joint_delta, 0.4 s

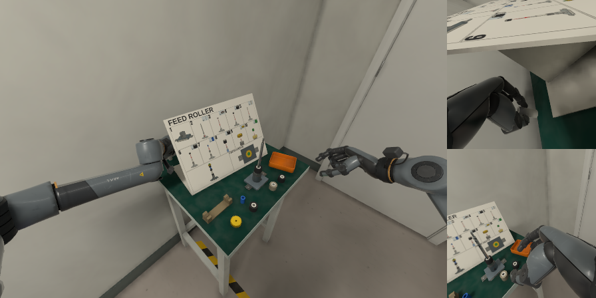R joints 6 52 8 102 -97 58 -152, 563 -247 186, 11 74 -66, 99 -14 0, 24, tips 17 18 123, 26 75 125, 6 44 75, -13 41 66. L joints 41 67 -60 98 14 -43 42, 692 325 67, 36 41 -84, -90 39 -20, 4, tips 16 -31 123, 24 -58 125, 6 -45 63, -13 -42 57. Torso joints 586. Base. Head 7 39. Camera 135 11 572, 77 10 -63, 13 -99 0

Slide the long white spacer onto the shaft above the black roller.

R500500500499500500500500t500500500i500500500m500500500r500500500 L466493527544456326604496t503489497i499510497m500500501r500500500 B500500500
